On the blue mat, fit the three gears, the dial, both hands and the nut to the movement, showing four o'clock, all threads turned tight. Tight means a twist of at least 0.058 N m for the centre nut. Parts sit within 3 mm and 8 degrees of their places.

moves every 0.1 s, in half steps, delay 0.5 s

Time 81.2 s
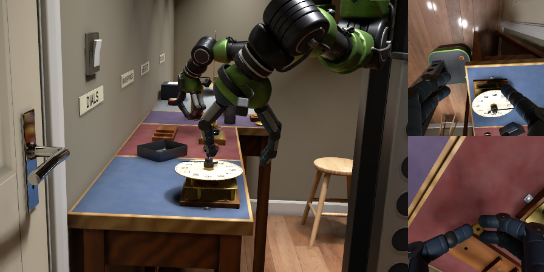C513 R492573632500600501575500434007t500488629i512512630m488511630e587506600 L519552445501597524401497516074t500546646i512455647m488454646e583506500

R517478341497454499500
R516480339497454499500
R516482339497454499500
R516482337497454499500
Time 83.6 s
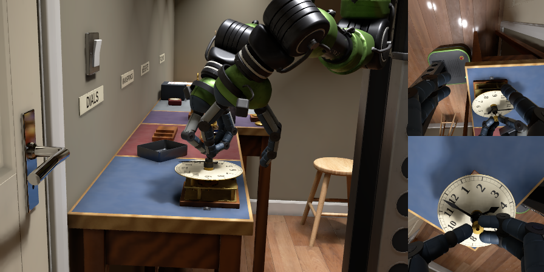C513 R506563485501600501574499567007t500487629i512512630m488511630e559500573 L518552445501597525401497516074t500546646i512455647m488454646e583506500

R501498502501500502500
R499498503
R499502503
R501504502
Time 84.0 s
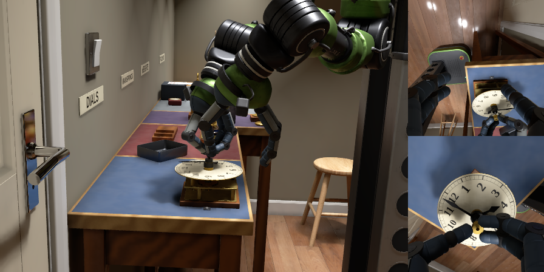C513 R506563485501600500574499567007t500487629i512512630m488511630e559500573 L518552445500597525401497516074t500546646i512455647m488454646e583506500

R501506502
R503506501
R504508503
R504506503500506500500
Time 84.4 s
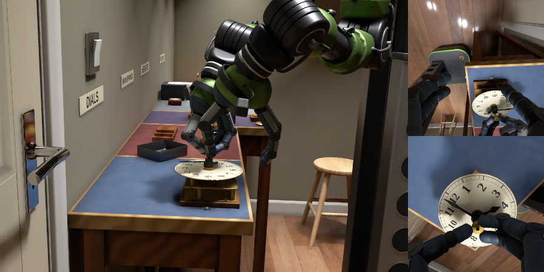C513 R506564485500600501574499567007t500487629i512512630m488511630e559500573 L518552445500597525401497516074t500546646i512455647m488454646e583506500

R502506504500538500500
R501502502500576500500
R499500503500602500500
R499498503501612502500
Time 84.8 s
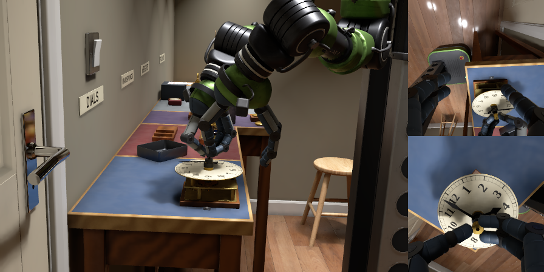C513 R506565485500600501574499567007t500487629i512512630m488511630e559500573 L518552445500597525401497516074t500546646i512455647m488454646e583506500

R502498504501614502500
R502498504501616502500
R502498504501616502500
R502498504501616502500
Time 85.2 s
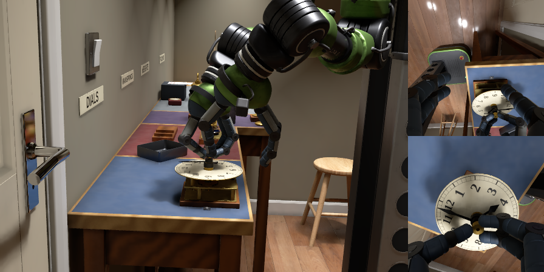C513 R506566485501600501593499537006t500487629i512512630m488510630e558499569 L518552445501597525401497516074t500546646i512455647m488454646e583506500

R502498504502616499500
R504498503502614499500
R504498503502614499500
R504496503502608499500
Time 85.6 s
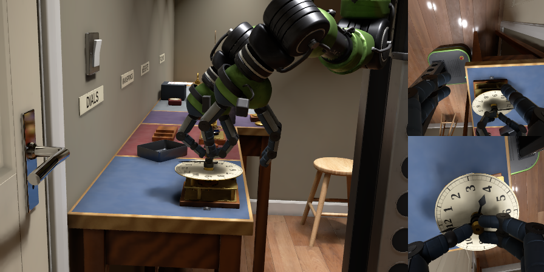C513 R506566485501600500595499468006t500487629i512512630m488510630e555493558 L518552445500597525401497516074t500546646i512455647m488454646e583506500

R504496503502578499500
R504496503
hold
hold
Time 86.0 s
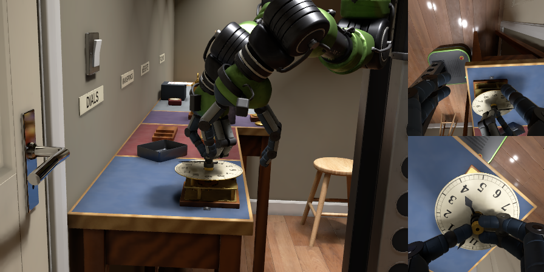C513 R506566486500600500545499411007t500487629i512512630m488510630e549482546 L518552445500597524401497516074t500546646i512455647m488454646e583506500

hold
R503496501t500501500
R503494501499494498500t500499500i500500499
R503488501499462498500t500498500i500502500m500502500
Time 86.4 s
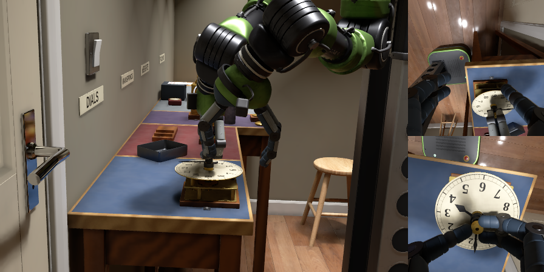C513 R506566486500600500521500402007t500487630i512512630m488510630e544475540 L518552445501597525401497516074t500546646i512455647m488454646e583506500

R503482501498424501500t500497500i500503500m500503500
R504482503498398501500t500496499i500504500m500505500
R504484505501388502500t500493500i500508500m500509501
R503488505501386502500t500486500i500515500m500517501
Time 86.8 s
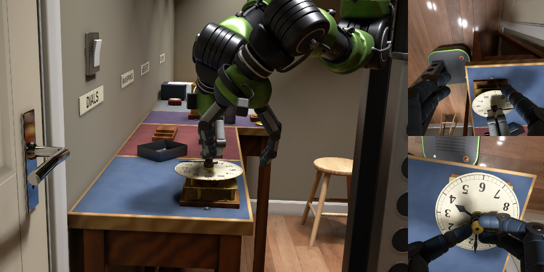C513 R506566486501600500522500402007t500486630i512512631m488510630e544475540 L518552445501597525401497516074t500546646i512455647m488454646e583506500

R502494504501384502500t500479509i500522509m500523509
R502498504498386501500t500476516i500521515m500521515
R504500505498386501500
R525500510498386501500m500506506
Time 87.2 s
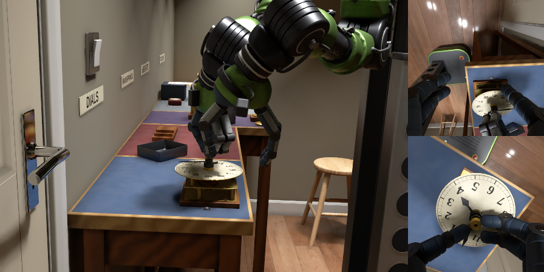C513 R506563485501600500568499427017t500482629i512516630m488515630e551486550 L519552445500597525401496516074t500546646i512455647m488454646e583506500

R548498517499386503500i500504503m500505503
R566498522499386503500
R566498522498392501500
R535498517498424501500
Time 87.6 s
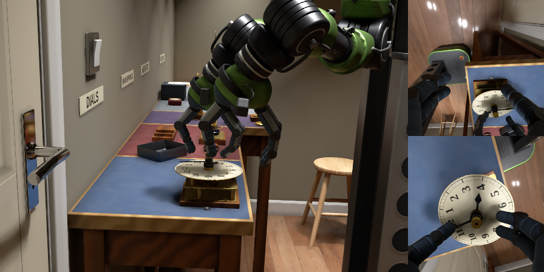C513 R506562486501600501600499496069t500455645i512541644m488540644e557495562 L518552445501597525401497516074t500546646i512455647m488454646e583506500

R502500513t500502500
R476500509
R468500513
R474500524
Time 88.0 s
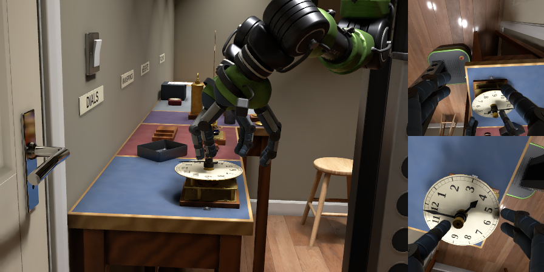C513 R516562488500600501584500554075t500452646i512545646m488545646e564502577 L519552445500597525401496516074t500546646i512455647m488454646e583506500

R486500536
R505498538
R521498534
R535500519
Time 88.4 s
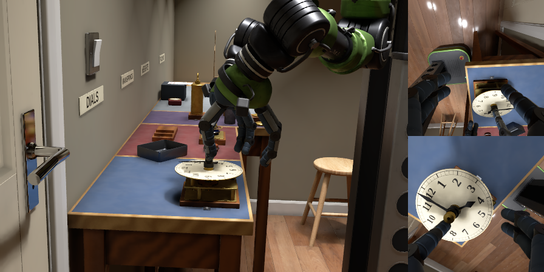C513 R514562490499600500574500567074t500453646i512545647m488545646e564503580 L518552445500597525401497516074t500546646i512455647m488454646e583506500

R540500501t500504499
R534498479t500504499
R524498462
R503498459t500499500
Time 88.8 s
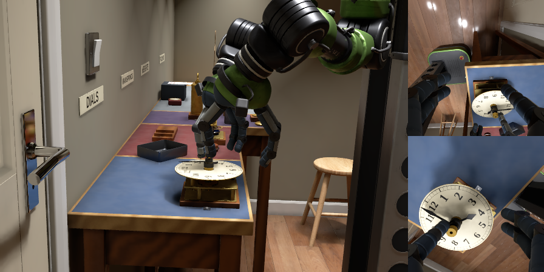C513 R512562495499600500574500567076t500451646i512545647m488545646e565504585 L518552445501597525401497516074t500546646i512455647m488454646e583506500

R482498467t500496501
R468500484t500494501
R463500502t500492501
R470500521t500493500
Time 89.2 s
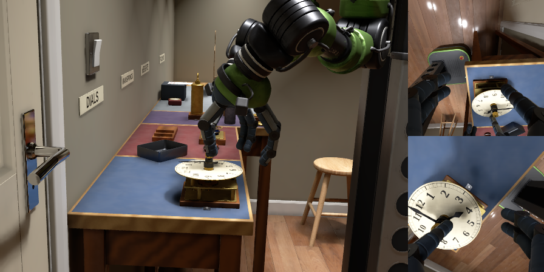C513 R518562494500600500575500566069t500459645i512545647m488545646e566504585 L519551446500597524401497516074t500546646i512455647m488454646e583506500

R483500535t500497500
R502498537
R519498531t500501500
R535498517t500502500
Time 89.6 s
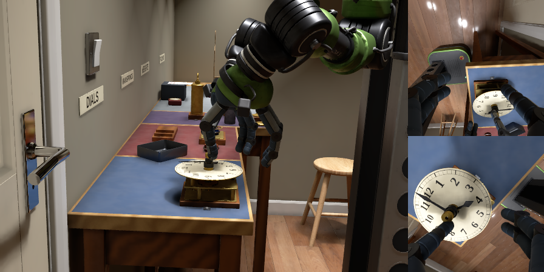C513 R514562490500600500574500567074t500454646i512545647m488545646e564503580 L519552445500597525401496516074t500546646i512455647m488454646e583506500

R540500501t500504500
R534498479t500505500
R523498460t500503500
R503498456
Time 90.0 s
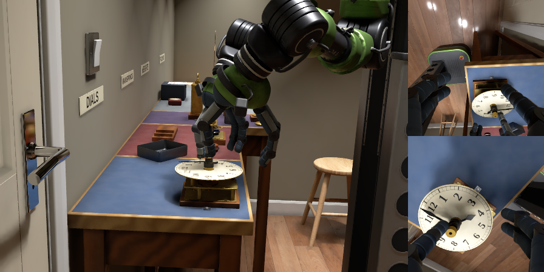C513 R513562496499600500574500567078t500449645i512545647m488545646e565504585 L518552445501597524401497516074t500546646i512455647m488454646e583506500

R483498464
R469498482t500493500
R461498501t500492500
R468500522t500493500
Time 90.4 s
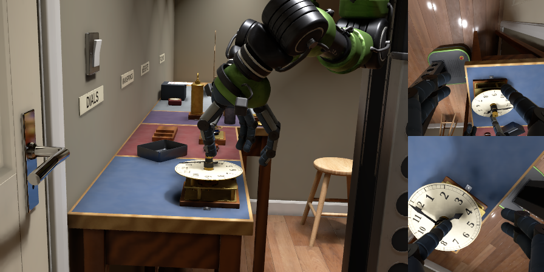C513 R518562494500600500575500566068t500459645i512545647m488545646e566504585 L519551446500597524401497516074t500546646i512455647m488454646e583506500

R481500535t500497500
R504500536
R519498531
R534498515t500502500
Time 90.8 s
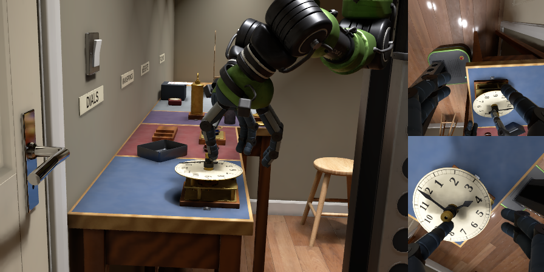C513 R514562490500600500574500567075t500452645i512545647m488545646e564503580 L519552445500597525401496516074t500546646i512455647m488454646e583506500

R539498499
R534498479t500505501
R524498462t500504501
R506498453
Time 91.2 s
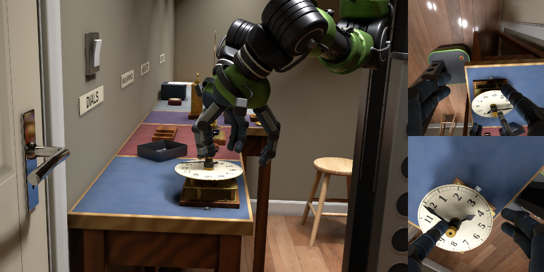C513 R513563496499600500575500567079t500448645i512545647m488545646e565504585 L518552445501597524401497516074t500546646i512455647m488454646e583506500

R484498461t500496500
R468500480t500493500
R461500501t500492499
R468500522t500493499
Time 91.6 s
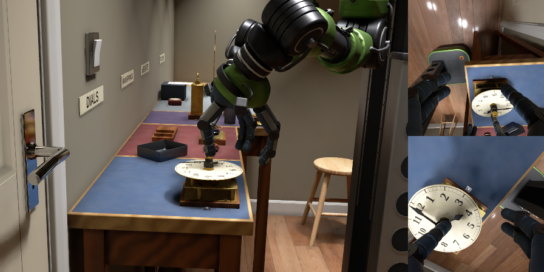C513 R518563494499600500575500566068t500459646i512545647m488545646e566505585 L518551446500597524401497516074t500546646i512455647m488454646e583506500

R481500535t500496499
R502498537t500499500
R519498531t500501500
R534498515t500502500
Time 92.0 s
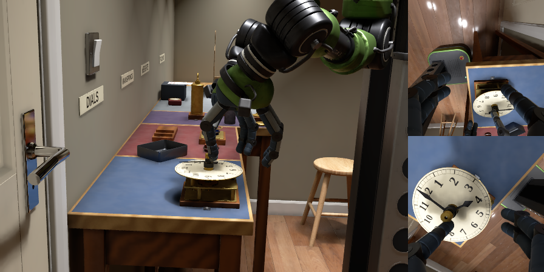C513 R514563490500600500574500567075t500453646i512545647m488545646e564503580 L519552444500597525401496516074t500546646i512455647m488454646e583506500

R539498499t500503500
R534498479t500504500
R523498460t500503500
R503498456
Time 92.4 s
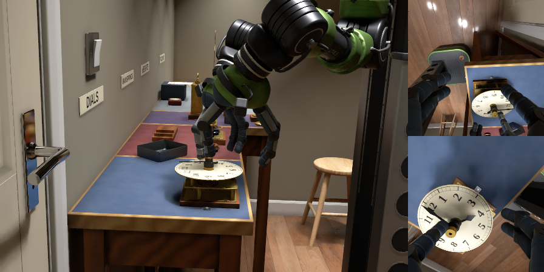C513 R513563496500600500575500567078t500449645i512545647m488545646e565504585 L518552445501597524401497516074t500546646i512455647m488454646e583506500

R483498464t500496501
R469498482t500493501
R460498499t500491501
R467500520t500492500
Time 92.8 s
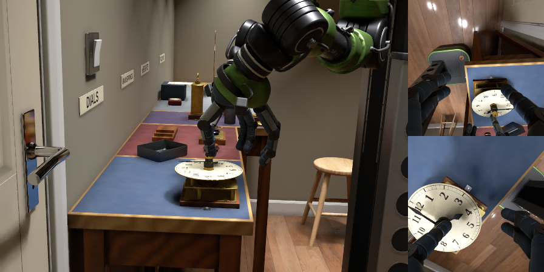C513 R518563494500600500575500566068t500459645i512545647m488545646e566505585 L519551446500597524401497516074t500546646i512455647m488454646e583506500

R479500534
R493500537
R499498531t500502500
R502498519t500503500
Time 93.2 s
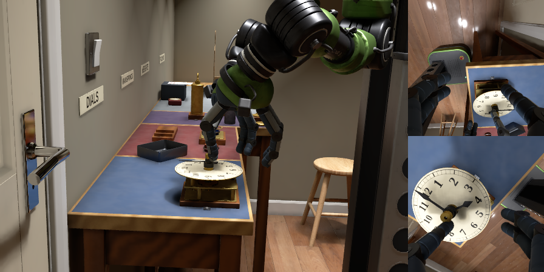C513 R515563490500600500574500567074t500454646i512545647m488545646e564503580 L519552445500597525401496516074t500546646i512455647m488454646e583506500

R502498508t500503500
hold
hold
Rt500501500
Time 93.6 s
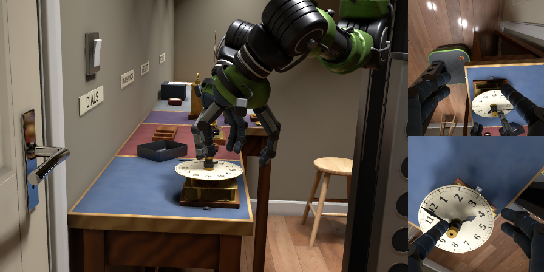C513 R511563496500600500574500567076t500451646i512545647m488545646e564504584 L518552445500597524401497516074t500546646i512455647m488454646e583506500

hold
hold
R504498503
R502498504
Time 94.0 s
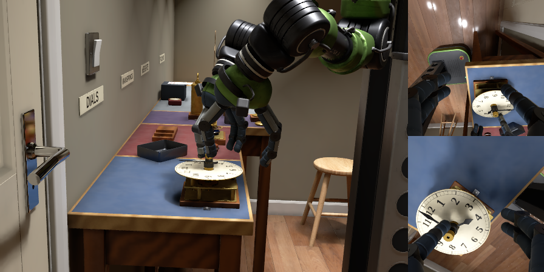C513 R511563496500600500574500567074t500453646i512545647m488545646e565504585 L518552445501597525401497516074t500546646i512455647m488454646e583506500

hold
hold
hold
R493498481t500503497i500496495m500495494
